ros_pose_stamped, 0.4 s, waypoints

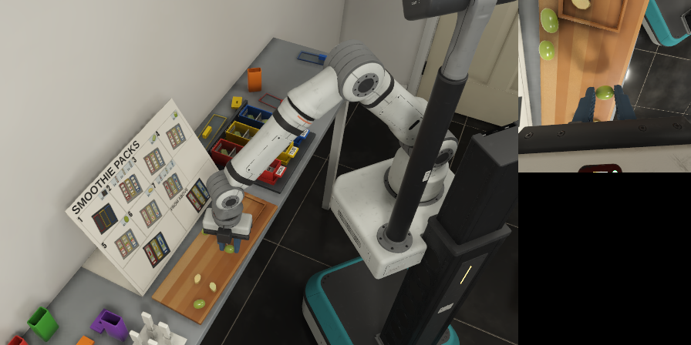R 63 547 912, -1 0 -100, -55 -84 0, 27. Base. Camera -616 748 2003, 61 -25 -75, -38 -92 0
pose: {position: {x: 0.0631, y: 0.5466, z: 0.9123}, orientation: {x: -0.958, y: 0.287, z: 0.005, w: 0.000}}
gripper: {position: 0.0271}
base: {forward: 0.0000, left: 0.0000, turn_left: 0.000}

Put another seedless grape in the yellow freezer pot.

pose: {position: {x: 0.1884, y: 0.4538, z: 0.9473}, orientation: {x: -0.938, y: 0.346, z: 0.004, w: 0.002}}
gripper: {position: 0.0262}
